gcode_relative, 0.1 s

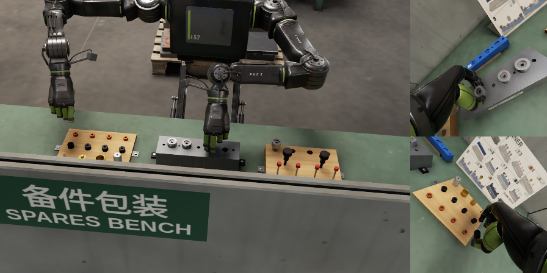R 454 -409 892, 0 0 -100, 96 27 0, 12, tips 17 28 106, 18 66 108, 6 43 74, -10 40 66, -22 39 60. L 504 42 874, 0 3 -100, -100 -1 0, 22, tips 14 -27 124, 23 -64 125, 5 -65 125, -10 -43 56, -20 -38 54. Base. Camera 1545 74 1869, -73 -3 -68, -8 100 4

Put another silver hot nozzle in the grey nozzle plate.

T2 G91 G1 X0.0 Y0.0 Z0.0 A0.0 B0.0 C0.0 S7.4
T2 M100 (thumb) -2.2 17.7 6.9
T2 M100 (index) 0.7 -9.3 3.3
T2 M100 (middle) 0.0 -9.2 5.2
